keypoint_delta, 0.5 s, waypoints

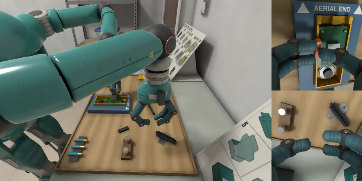R 45 313 312, 0 100 0, 96 0 28, 15, tips 0 -17 129, 12 16 130, -12 16 130. L -98 379 568, 9 97 -24, -6 -23 -97, 2, tips 0 11 129, 12 -8 131, -12 -9 130. Base. Camera 430, -1 54 84, 100 2 0

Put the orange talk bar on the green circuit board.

R500500500504500501496500499t500500500i500499500m500500500 L500504501498501504498498495t500500500i500501500m500500500
